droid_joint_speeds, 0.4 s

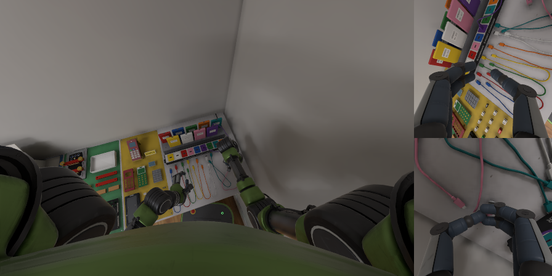R joints -23 0 84 -28 -110 -49, 404 -133 33, 1 3 -100, 37 93 4, 0, tips 0 -5 131, 12 4 132, -12 4 132. L joints -31 -49 134 16 -62 48, 272 128 173, 75 -7 -66, -58 -55 -60, 26, tips 0 22 145, 12 -21 147, -12 -21 146. Torso joints 816. Base. Head 3 62. Camera 95 4 953, 47 2 -88, 5 -100 0

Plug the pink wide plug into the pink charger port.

[0.00, 0.03, -0.14, 0.02, 0.10, 0.06, 1.00, 0.000, 0.009, -0.005, 0.000, -0.009, -0.001, 0.000, -0.007, -0.001, 0.00, 0.00, 0.00, 0.00, 0.00, 0.00, 0.79, 0.000, 0.000, 0.000, 0.000, 0.000, 0.000, 0.000, 0.000, 0.000, 0.000, 0.000, 0.000, 0.000, 0.00, 0.00]
